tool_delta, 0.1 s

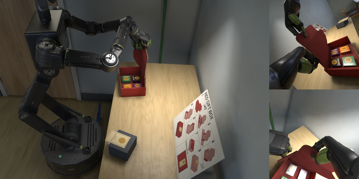R 76 830 1333, 5 100 3, 99 -5 11, 0, tips 15 40 123, 25 52 125, 5 52 123, -10 40 59, -21 40 54. L 39 930 1425, 19 93 -32, -49 37 79, 0, tips 15 -43 124, 23 -49 125, 5 -49 124, -10 -41 60, -21 -40 55. Base. Camera 1888, 1 67 74, 100 -2 0

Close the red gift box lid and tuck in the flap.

R499499513501499500500t504528486i494485493m500488494r500501498l500501498 L527491505501494485501t504471484i496514493m499513491r500499498l500499498 B500500500
